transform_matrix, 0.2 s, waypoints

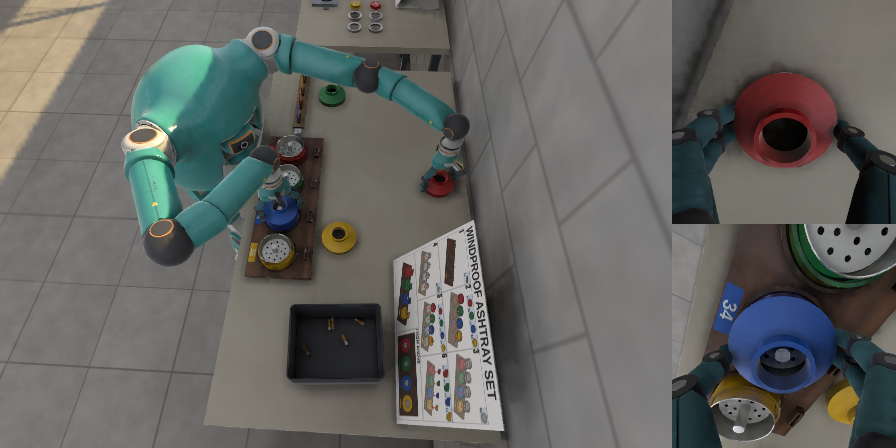R 350 -101 58, 2 1 -100, 51 86 2, 95, tips 0 -58 145, 12 54 146, -12 54 147. L 702 276 19, 6 -3 -100, -51 -86 -1, 95, tips 0 58 146, 12 -54 147, -12 -55 147. Base. Camera 798 -471 992, -26 39 -88, 84 54 -1
right matrix: -0.862 0.506 0.019 0.350 0.506 0.863 0.008 -0.101 -0.012 0.016 -1.000 0.058; gripper: 0.095; thumb: 0.000 -0.058 0.145; index: 0.012 0.054 0.146; middle: -0.012 0.054 0.147
left matrix: 0.860 -0.507 0.060 0.702 -0.506 -0.862 -0.028 0.276 0.066 -0.006 -0.998 0.019; gripper: 0.095; thumb: 0.000 0.058 0.146; index: 0.012 -0.054 0.147; middle: -0.012 -0.055 0.147
base: 0.000 0.000 0.000

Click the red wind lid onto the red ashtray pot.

right matrix: -0.863 0.506 0.006 0.350 0.506 0.863 0.003 -0.101 -0.004 0.005 -1.000 0.050; gripper: 0.080; thumb: 0.000 -0.020 0.142; index: 0.012 0.022 0.144; middle: -0.012 0.024 0.145
left matrix: 0.858 -0.511 0.055 0.703 -0.510 -0.860 -0.028 0.277 0.061 -0.004 -0.998 0.016; gripper: 0.081; thumb: 0.000 0.020 0.142; index: 0.012 -0.023 0.145; middle: -0.012 -0.023 0.145
